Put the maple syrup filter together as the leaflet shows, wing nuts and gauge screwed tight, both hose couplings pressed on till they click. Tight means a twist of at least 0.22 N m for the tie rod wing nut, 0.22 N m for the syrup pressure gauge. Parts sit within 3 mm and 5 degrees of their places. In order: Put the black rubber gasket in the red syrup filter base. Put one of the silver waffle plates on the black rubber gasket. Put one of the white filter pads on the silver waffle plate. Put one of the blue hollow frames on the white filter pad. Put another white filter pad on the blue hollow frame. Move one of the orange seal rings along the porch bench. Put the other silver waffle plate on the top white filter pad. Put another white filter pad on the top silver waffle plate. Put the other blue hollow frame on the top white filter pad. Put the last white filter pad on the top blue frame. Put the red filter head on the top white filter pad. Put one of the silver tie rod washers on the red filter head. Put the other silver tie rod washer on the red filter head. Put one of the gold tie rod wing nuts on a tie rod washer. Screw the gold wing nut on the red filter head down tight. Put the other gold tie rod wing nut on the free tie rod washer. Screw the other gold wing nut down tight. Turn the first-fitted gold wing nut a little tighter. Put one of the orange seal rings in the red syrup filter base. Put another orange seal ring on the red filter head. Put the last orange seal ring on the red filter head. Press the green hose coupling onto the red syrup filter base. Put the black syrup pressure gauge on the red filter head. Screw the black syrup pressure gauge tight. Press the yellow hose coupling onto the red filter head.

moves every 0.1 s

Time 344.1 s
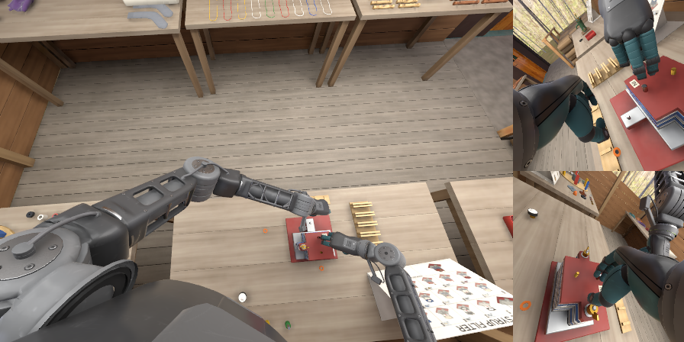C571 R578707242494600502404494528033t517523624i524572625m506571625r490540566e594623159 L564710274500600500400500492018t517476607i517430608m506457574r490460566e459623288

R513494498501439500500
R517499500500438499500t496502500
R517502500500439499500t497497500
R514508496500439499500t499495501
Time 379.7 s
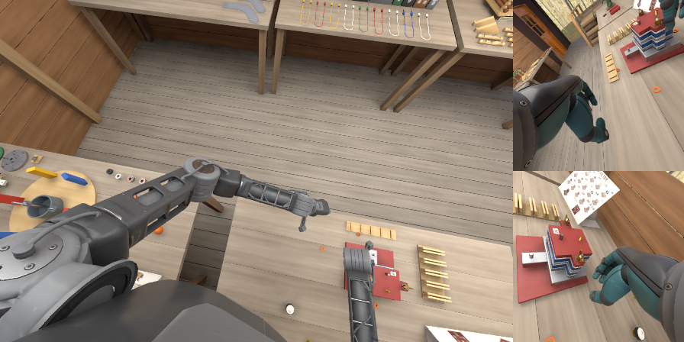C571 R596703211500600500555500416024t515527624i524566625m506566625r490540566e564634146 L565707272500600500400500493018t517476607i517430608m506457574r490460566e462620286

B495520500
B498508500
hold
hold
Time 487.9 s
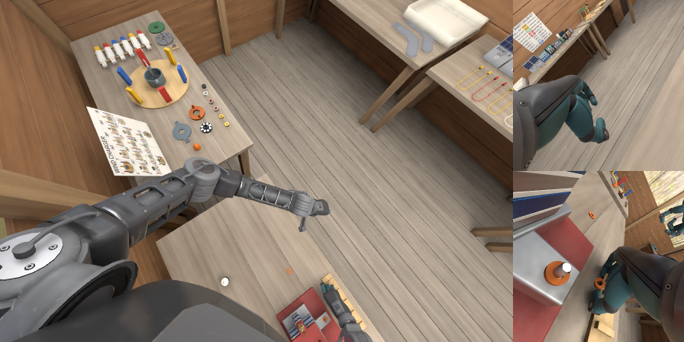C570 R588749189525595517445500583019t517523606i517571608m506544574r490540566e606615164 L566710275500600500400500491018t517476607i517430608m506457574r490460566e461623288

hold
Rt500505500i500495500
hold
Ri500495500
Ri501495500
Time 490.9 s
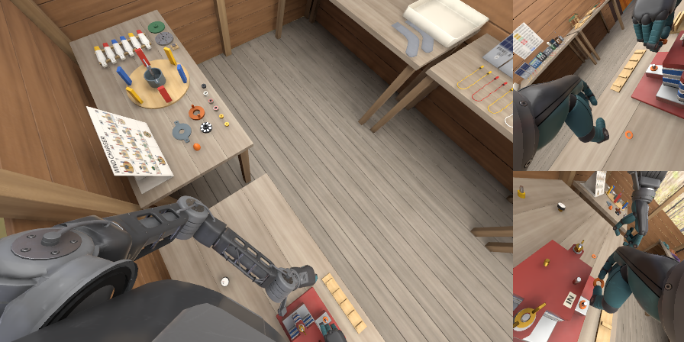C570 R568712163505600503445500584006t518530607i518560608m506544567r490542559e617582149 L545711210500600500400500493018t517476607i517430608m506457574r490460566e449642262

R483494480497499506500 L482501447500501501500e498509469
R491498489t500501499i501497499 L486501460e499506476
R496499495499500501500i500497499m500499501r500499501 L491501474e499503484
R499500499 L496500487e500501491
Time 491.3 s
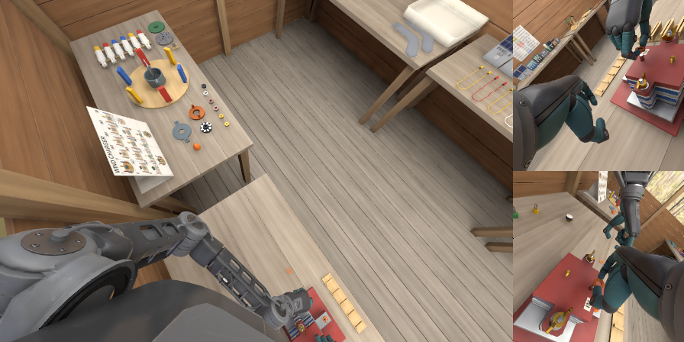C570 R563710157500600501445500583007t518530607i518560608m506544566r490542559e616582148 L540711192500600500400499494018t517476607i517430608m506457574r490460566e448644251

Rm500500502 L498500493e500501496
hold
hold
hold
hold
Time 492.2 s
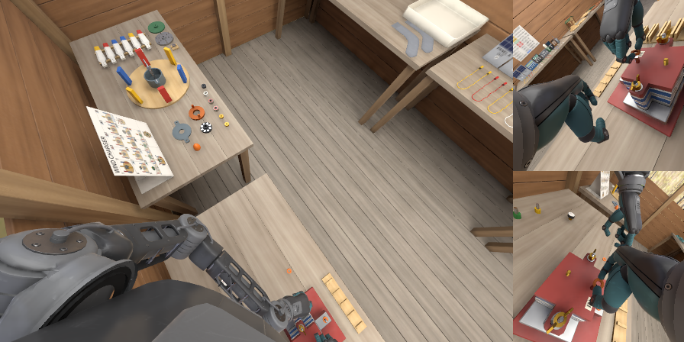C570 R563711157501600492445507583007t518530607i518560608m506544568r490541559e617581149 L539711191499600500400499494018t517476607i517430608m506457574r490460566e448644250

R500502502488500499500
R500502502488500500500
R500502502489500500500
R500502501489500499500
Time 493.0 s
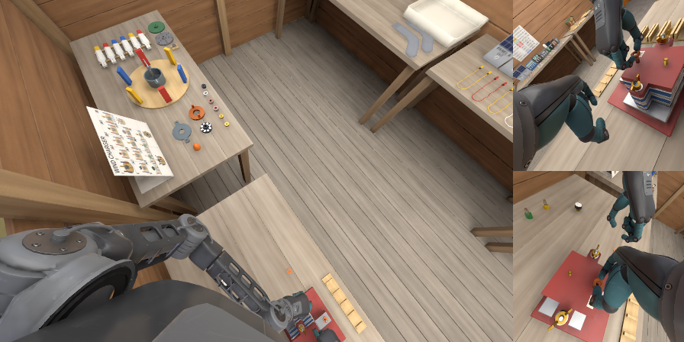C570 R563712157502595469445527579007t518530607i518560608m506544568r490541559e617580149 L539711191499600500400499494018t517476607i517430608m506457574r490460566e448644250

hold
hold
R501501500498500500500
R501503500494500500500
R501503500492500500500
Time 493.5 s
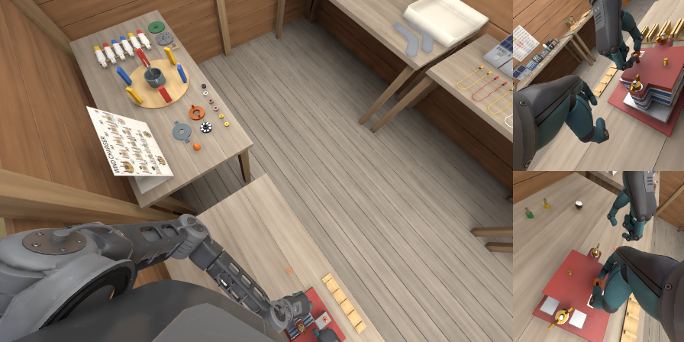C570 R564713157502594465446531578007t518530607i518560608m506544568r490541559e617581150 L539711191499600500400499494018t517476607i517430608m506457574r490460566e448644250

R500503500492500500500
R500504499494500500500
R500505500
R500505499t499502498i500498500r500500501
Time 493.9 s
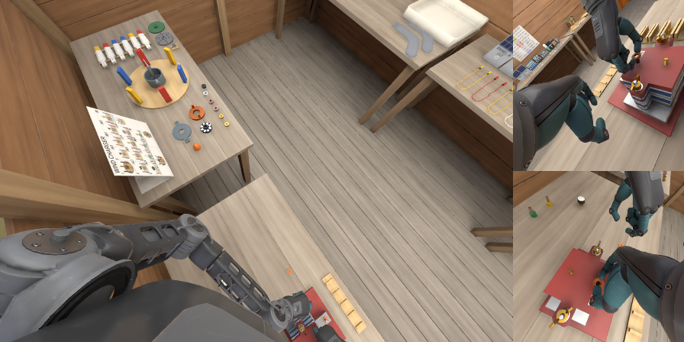C570 R564714157502591458446537575007t518530607i518560608m506544568r490541559e618583152 L539711191499600500400499494018t517476607i517430608m506457574r490460566e448644250

R500506500
R500506500
R500505500
R500500500
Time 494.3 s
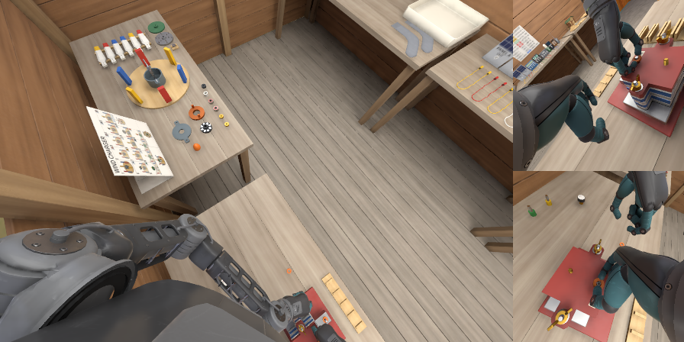C570 R563716157502591458446537576007t517530607i518560608m506544568r490541560e618584153 L539711191499600500400499494018t517476607i517430608m506457574r490460566e448644250

hold
hold
hold
hold
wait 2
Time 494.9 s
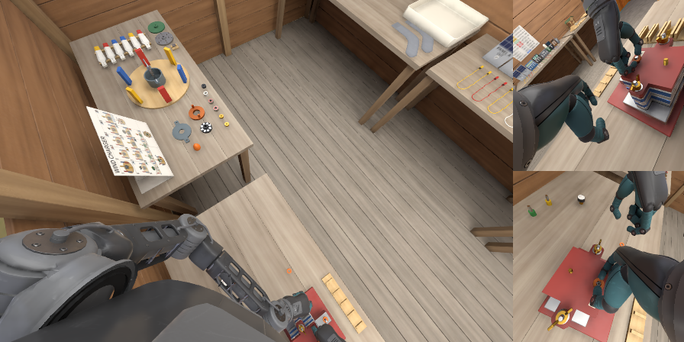C570 R563716157502591458446537576007t517530607i518560608m506544568r490541560e618584153 L539711191499600500400499494018t517476607i517430608m506457574r490460566e448644250

R500496500
R500493500
R500491500
R500493499
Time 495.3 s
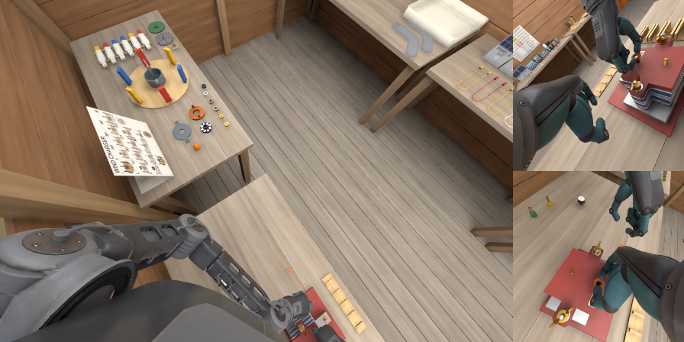C570 R563713157502590457446537576007t517530607i518560608m506544568r490541560e618582152 L539711191499600500400499494018t517476607i517430608m506457574r490460566e448644250

R500495500
hold
hold
R500500499
hold
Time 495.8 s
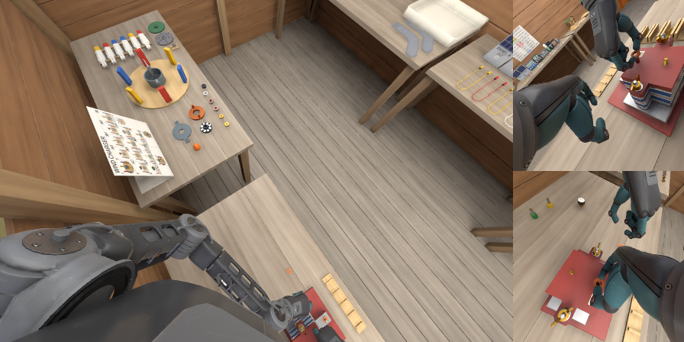C570 R563712157502590457446537575007t517530607i518560608m506544568r490541560e618581152 L539711191499600500400499494018t517476607i517430608m506457574r490460566e448644250

hold
hold
R501501500502500500500
R500502500505500501500
R500502499507500502500
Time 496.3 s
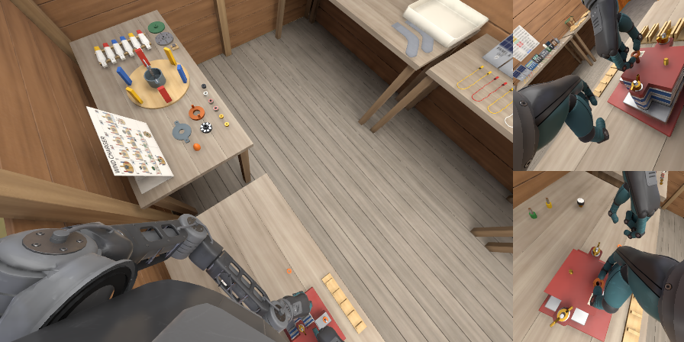C570 R564712157502591459446535576007t517530607i518560608m506544568r490541560e618581151 L539711191499600500400499494018t517476607i517430608m506457574r490460566e448644250

R500502499508500502500
R500503499506500501500
R499504500503500501500
R499505501
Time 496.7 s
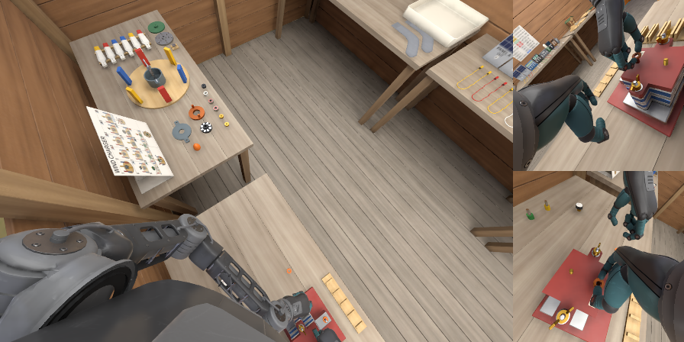C570 R563714157500595468445527579007t517530607i518560608m506544568r490541560e617581149 L539711191499600500400499494018t517476607i517430608m506457574r490460566e448644250

R500506500
R500506499
R500505500
R500505500
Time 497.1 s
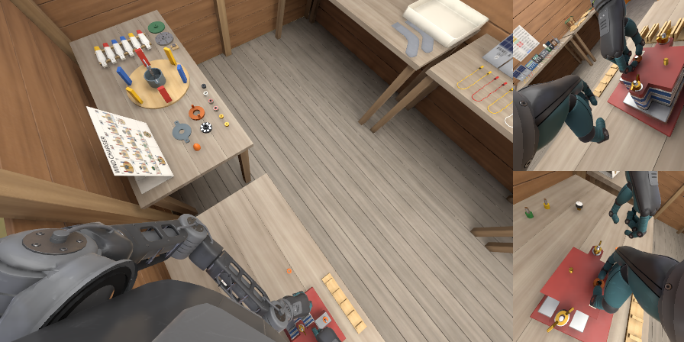C570 R563716157500595468445527579007t517530607i518560609m506544568r490541560e617584150 L539711191499600500400499494018t517476607i517430608m506457574r490460566e448644250

R500506500
R500500500
hold
hold
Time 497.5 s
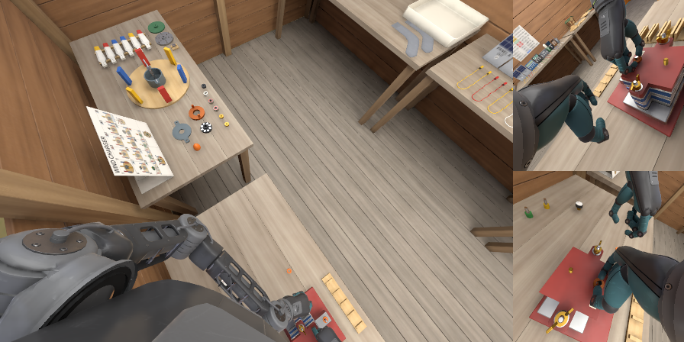C570 R563717157500595468445526579007t517530607i518560608m506544568r490541560e617584150 L539711191499600500400499494018t517476607i517430608m506457574r490460566e448645250

hold
hold
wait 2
R500499499t500501499i500499499
Rt500499500i500501500
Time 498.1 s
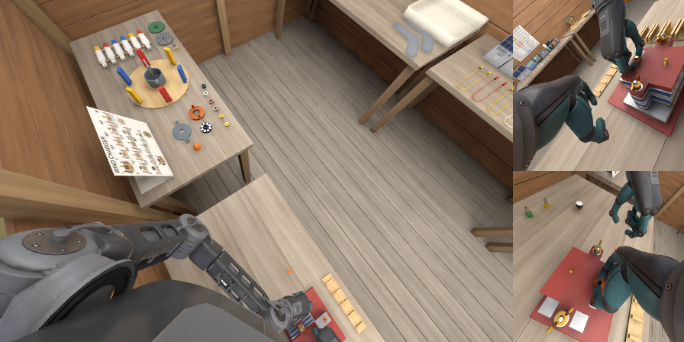C570 R563717157500595468445526579007t517530607i518560608m506544568r490541560e617584150 L539711191499600500400499494018t517476607i517430608m506457574r490460566e448644250

Rt500497500i500503500
R500500500t500495501i500504500
R500499500t500494500i499510500m500500502r500499502
R500496500i499507500m500499504r500499504
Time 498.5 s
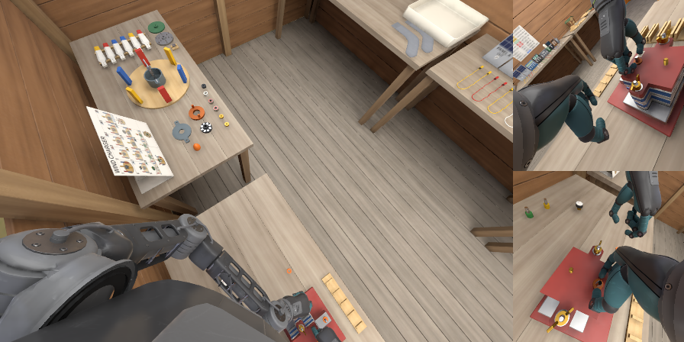C570 R563716157500595468445527579016t517525607i517568608m506544569r490541561e617584150 L539711191499600500400499494018t517476607i517430608m506457574r490460566e448644250

R500492500t500498499m500499505r500499504
R500487500i500501499r500500503
R500483500m500500503r500500502
R500483500
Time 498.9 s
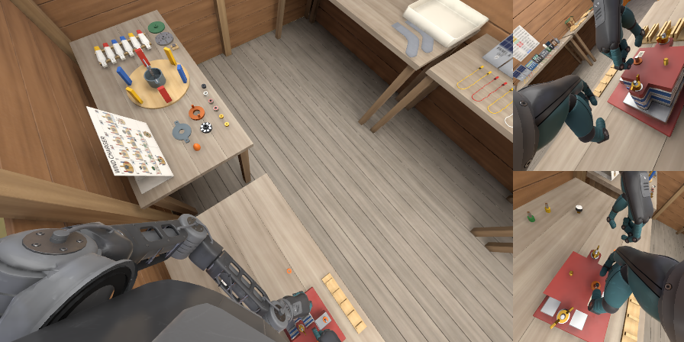C570 R563710157500595468445527579018t517524606i517570607m506543574r490540565e617579149 L539711191499600500400499494018t517476607i517430608m506457574r490460566e448644250

R500486500
R500491500
R500496500
hold
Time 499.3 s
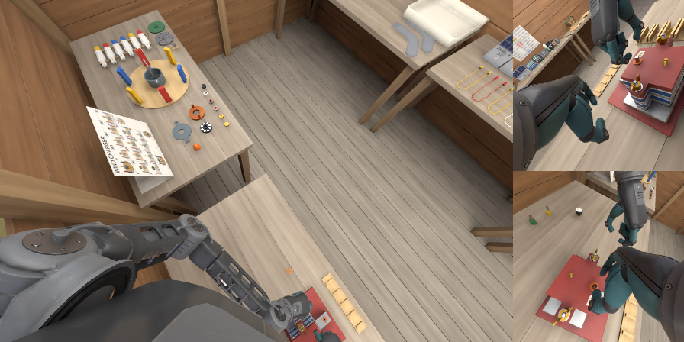C570 R563707157500595468445527579018t517524606i517570607m506543574r490540566e617575148 L539711191499600500400499494018t517476607i517430608m506457574r490460566e448644250

hold
hold
B501500503
B501502513
B502504528
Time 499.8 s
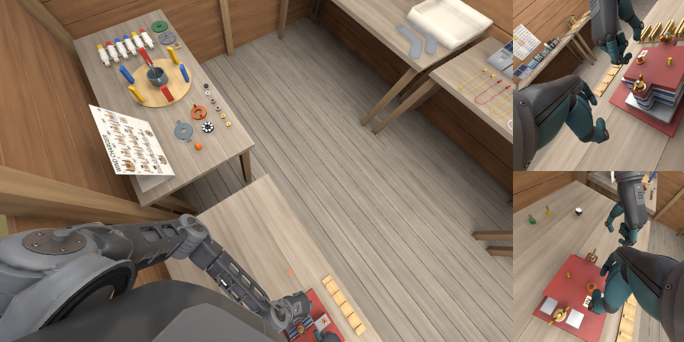C571 R561707156499595468446527580018t517524606i517570607m506543574r490540566e615575147 L538711191500600500400500495018t517476607i517430608m506457574r490460566e447645251

R499500500 B504506543
B505508556
B506509565
B508509572
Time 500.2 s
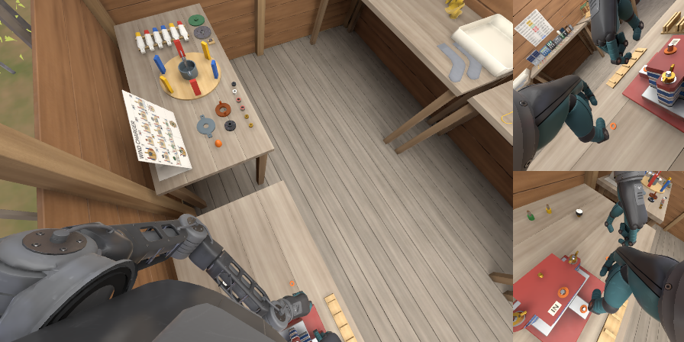C570 R562706157500595468444526579018t517524606i517570607m506543574r490540566e615574145 L538710191499600500400499493018t517476607i517430608m506457574r490460566e448643251

B508510575
B508510575
B509508571
B509506564
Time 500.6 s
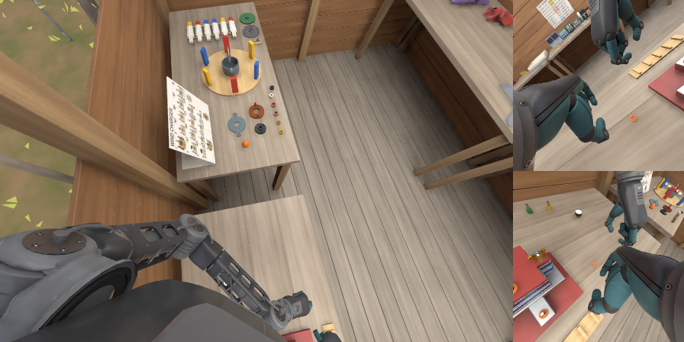C571 R559709158500595468444526579018t517524606i517570607m506543574r490540566e611577146 L534713192499600500400499493018t517476607i517430608m506457574r490460566e444646251

B507505555
B505504543
B504503529
B502501513
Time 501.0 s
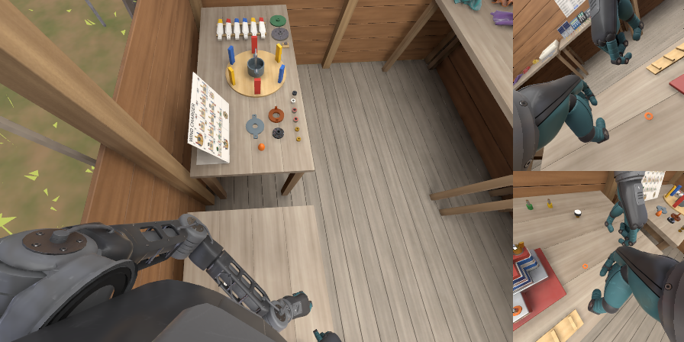C570 R561709155499595468445527580018t517524606i517570607m506543574r490540566e615577145 L537713189499600500400499495018t517476607i517430608m506457574r490460566e447647250

hold
hold
hold
hold
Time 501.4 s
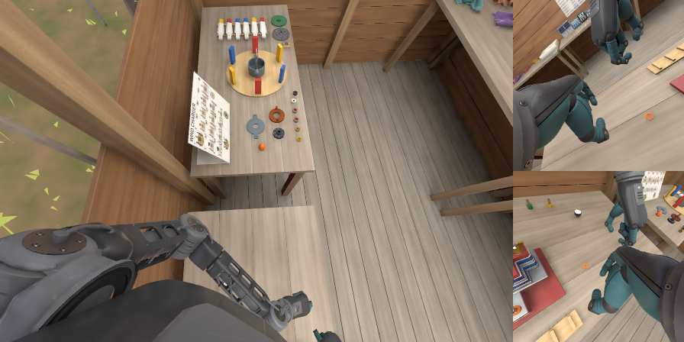C570 R561709155499595468446527580018t517524606i517570607m506543574r490540566e615577145 L537713189499600500400499495018t517476607i517430608m506457574r490460566e447647250

hold
R494509503502502500500t500499500
R487520506505504499500
R478531509508506499500
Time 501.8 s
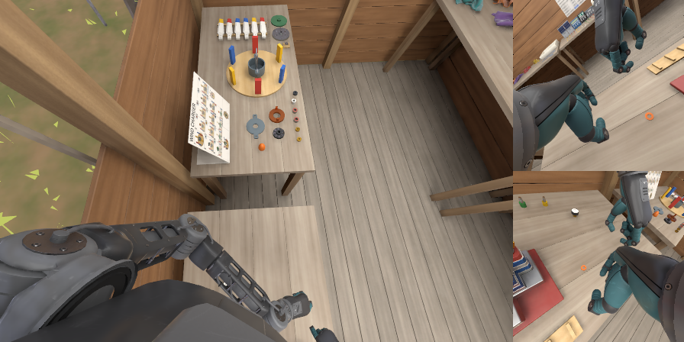C570 R558715156499596472449523583019t517523606i517570607m506543574r490540566e615582146 L537713189499600500400499495018t517476607i517430608m506457574r490460566e447647250

R474538511510508498500
R470543513511509498500
R469544514512510498500
R470542513512510498500
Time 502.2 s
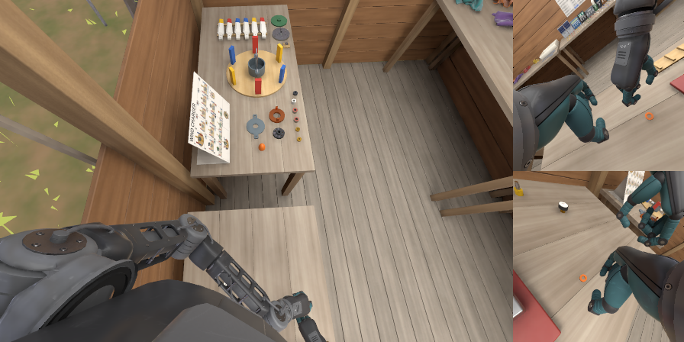C570 R545733163498599489462510592019t517523606i517570607m506543574r490540566e608605149 L537713189499600500400499495018t517476607i517430608m506457574r490460566e447647250

R473538511510508498500
R480529509508506498500
R487520507505504499500
R494511503503502500500
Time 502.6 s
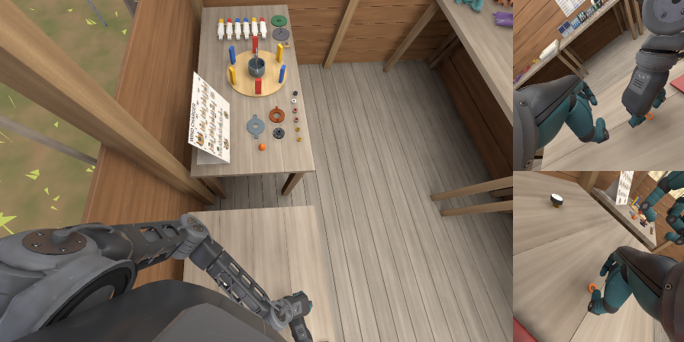C570 R538745166500600499469500595019t517523606i517570607m506543574r490540566e596621150 L537713189499600500400499495018t517476607i517430608m506457574r490460566e447647250

R497505501501501500500
hold
hold
hold
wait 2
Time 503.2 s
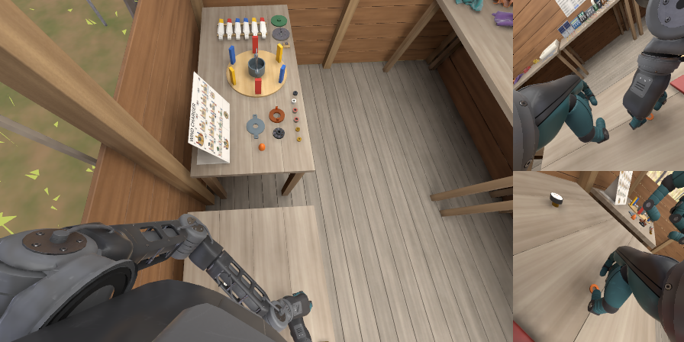C570 R537745166500600500469500595019t517523606i517570607m506543574r490540566e595622150 L537713189499600500400499495018t517476607i517430608m506457574r490460566e447647250

R503506501e499504505
R504512501
R503513502
R501510500
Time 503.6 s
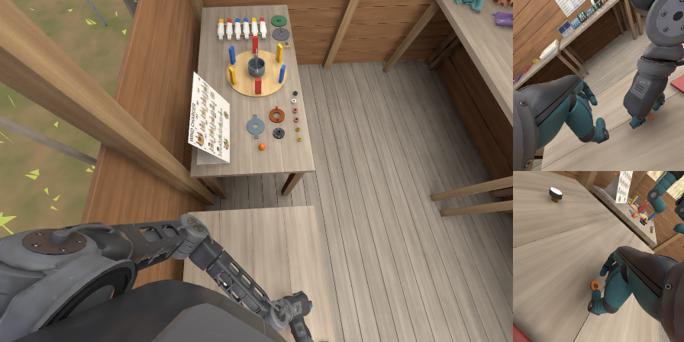C570 R538749167500600500470500595019t517523606i517570607m506543574r490540566e594624152 L537713189499600500400499495018t517476607i517430608m506457574r490460566e447647250

R501506500
hold
hold
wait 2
R500501500
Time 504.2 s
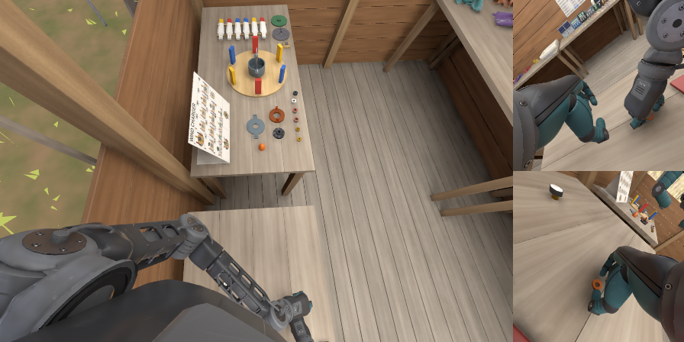C570 R539750167500600500469500595019t517523606i517570607m506543574r490540566e593625152 L537713189499600500400499495018t517476607i517430608m506457574r490460566e447647250

R500503500
R500505500
R499505500
R500504500
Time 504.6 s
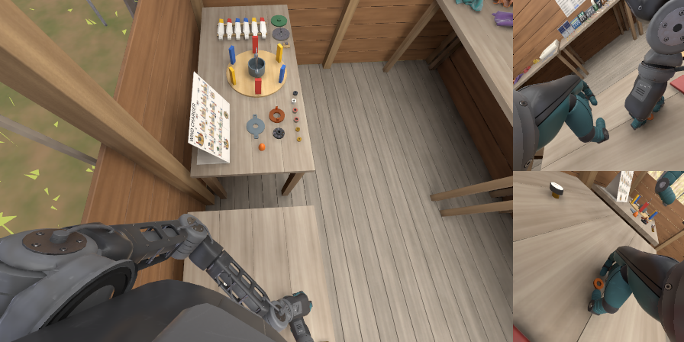C570 R538752167500600500469500595019t517523606i517570607m506543574r490540566e592627153 L537713189499600500400499495018t517476607i517430608m506457574r490460566e447647250

R500504500
R500504500
R500500500i499501501
hold
